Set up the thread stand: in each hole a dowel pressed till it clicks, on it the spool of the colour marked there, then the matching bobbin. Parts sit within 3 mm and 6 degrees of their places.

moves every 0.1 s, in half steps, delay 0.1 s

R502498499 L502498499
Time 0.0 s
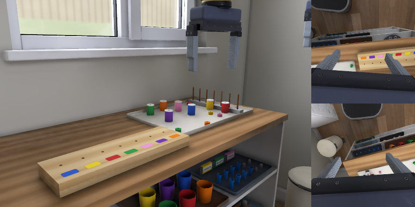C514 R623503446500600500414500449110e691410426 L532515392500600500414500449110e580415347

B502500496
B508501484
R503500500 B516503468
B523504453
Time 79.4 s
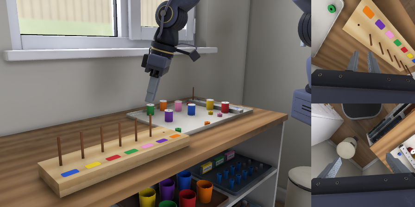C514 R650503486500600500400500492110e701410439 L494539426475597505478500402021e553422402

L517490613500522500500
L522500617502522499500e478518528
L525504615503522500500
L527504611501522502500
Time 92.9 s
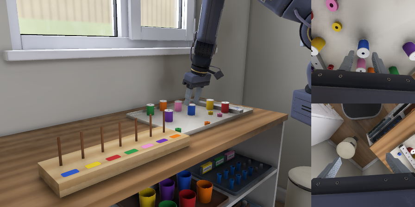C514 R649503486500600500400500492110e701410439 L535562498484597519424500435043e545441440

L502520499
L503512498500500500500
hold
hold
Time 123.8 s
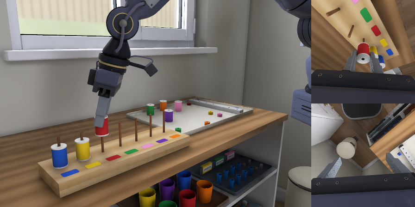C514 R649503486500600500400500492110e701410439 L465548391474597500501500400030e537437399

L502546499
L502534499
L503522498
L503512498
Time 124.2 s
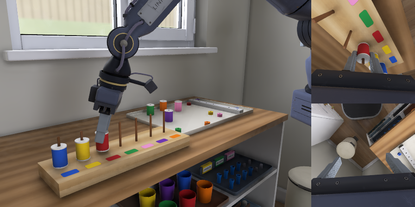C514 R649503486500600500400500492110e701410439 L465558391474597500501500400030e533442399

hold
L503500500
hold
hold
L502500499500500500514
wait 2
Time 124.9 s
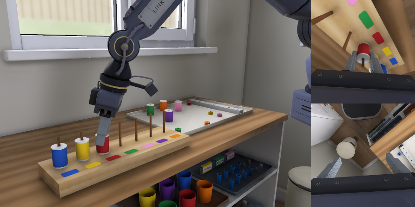C514 R649503486500600500400500492110e701410439 L465558391474597500501500400030e533443399

hold
hold
hold
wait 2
L502476499
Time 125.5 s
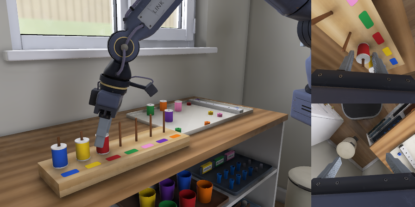C514 R649503486500600500400500492110e701410439 L465559391474597500501500400044e532444399

L503452500
L505428511500502500500
L510422527500506500500
L516436557500510500500
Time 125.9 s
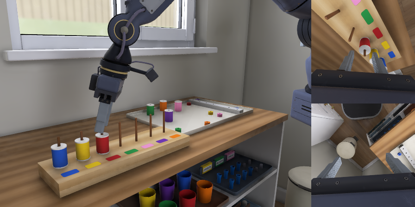C514 R649503486500600500400500492110e701410439 L466548393474597500500500400044e536438400

L523460584500516500500
L528486601500520500500
L529500602500520500500e509492526
L530508601500520500500
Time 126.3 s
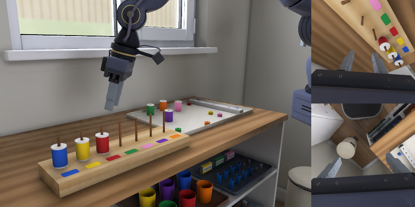C514 R649503486500600500400500492110e701410439 L471542414474597503486500401044e543431407

L529510602500520500500
L531512606502520499500
L529512602502518499500
L529512602500520500500
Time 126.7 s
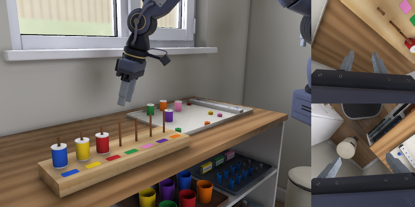C514 R649503487500600500400500492110e701410439 L476544433475597507474500403044e543431412

L528512601501520502500
L529512602501520502500
L529510600500518500500
L531510603500520500500
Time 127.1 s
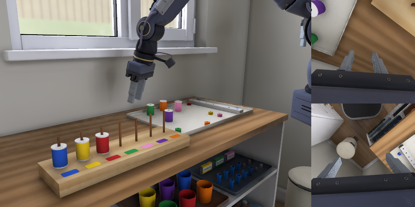C514 R649503486500600500400500492110e701410439 L481547455476597510461500408044e543433421

L531512603500520500500
L530512601500520500500
L530512601502520499500
L531514596503518500500
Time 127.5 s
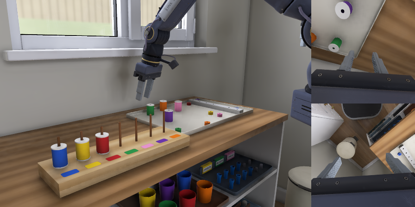C514 R649503486500600500400500492110e701410439 L487550477478597513448500415044e543437432

L530516587501516502500
L525518570500514500500
L520520552500512500500
L509518530
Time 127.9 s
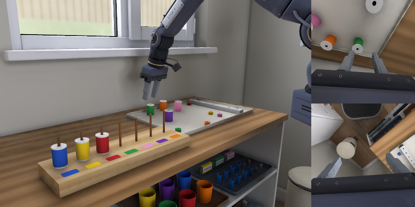C514 R649503487500600500400500492110e701410439 L493554494480597515439500421044e544443442

L503512518
L497506507
L498502501
L500500500500502500500
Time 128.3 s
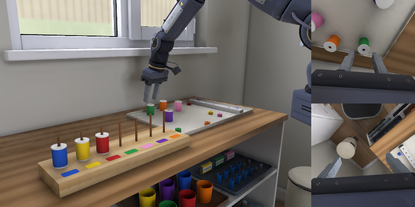C514 R649503486500600500400500492110e701410439 L493557498480597516437500422044e543447445

hold
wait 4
L502496496
hold
hold
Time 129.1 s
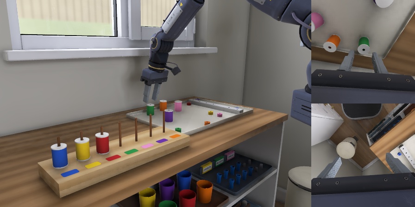C514 R649503486500600500400500492110e701410439 L493557498480597516437500423044e543447445

hold
L502514499
L502532499
L500538497
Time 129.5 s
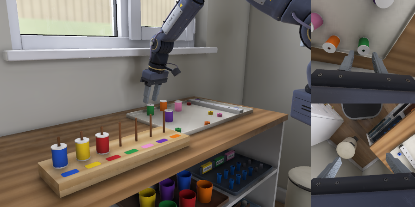C514 R649503486500600500400500492110e701410439 L493559498480597516437500423044e543448445

L502530499501500502484
L502518499
L503512498
hold
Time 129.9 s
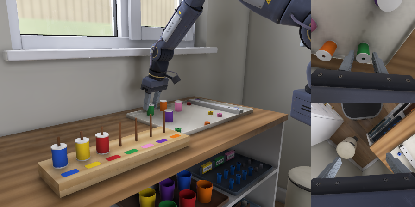C514 R649503486500600500400500492110e701410439 L493565498480597516437500423044e542452447

hold
hold
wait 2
L500478490500498500496
L498458477500494500500
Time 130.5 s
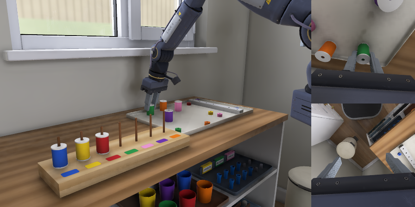C514 R649503486500600500400500492110e701410439 L493566498480597516437500423030e541452447

L492446451502490499500
L488448428500486500500
L484452408500482500500
L482458400500480500500
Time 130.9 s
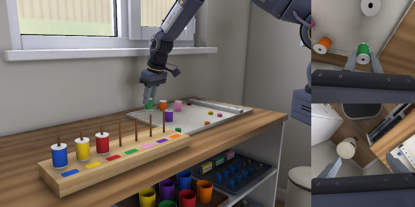C514 R649503486500600500400500492110e701410439 L491556488479597515442500419030e543444441

L481462391500478500500
L482464392499478498500
L482464395499478498500e505468442
L482464395500478500500
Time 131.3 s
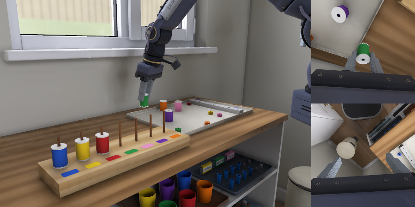C514 R649503486500600500400500492110e701410439 L487548467477597512455500411030e545434429

L482464392500478500500
L483466397500480500500
L482466395498480501500
L481466393498478501500
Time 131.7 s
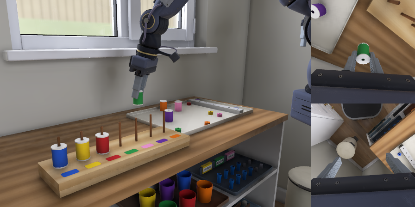C514 R649503486500600500400500492110e701410439 L483542445476597508469500405030e547428418

L483466394500478500500
L483466394500478500500
L485466396500478500500
L486470404500480500500
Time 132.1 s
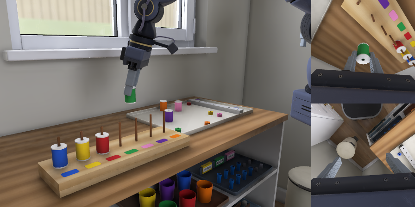C514 R649503486500600500400500492110e701410439 L479534420474597503487500401030e551423408

L490478414500482500500
L491488425498486501500
L493498446498490501500
L494504465500492500500
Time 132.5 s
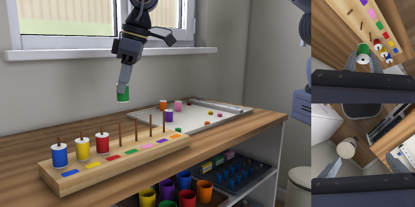C514 R649503486500600500400500492110e701410439 L477530405474597500498500400030e552423405

L496506483
L497506492
hold
L502500499
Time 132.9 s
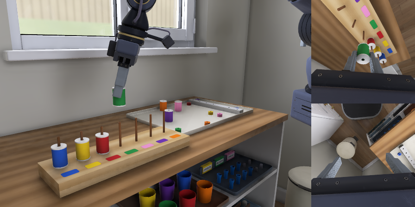C514 R649503486500600500400500492110e701410439 L475532400474597499501500400030e550424404

L502498499
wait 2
L502524499
L502546499
L502548499
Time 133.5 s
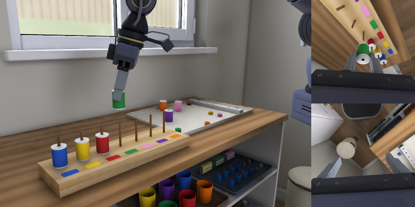C514 R649503486500600500400500492110e701410439 L475535400474597499501500400030e549425404

L502530499
L504522499
L503518498
L502510499
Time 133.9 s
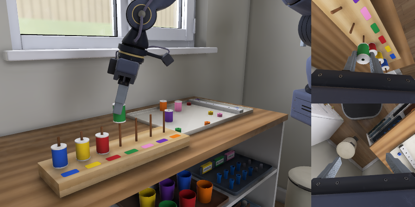C514 R649503486500600500400500492110e701410439 L475542400474597499501500400030e545429405

hold
L502498499
hold
L503500498
L502516499
L502534499
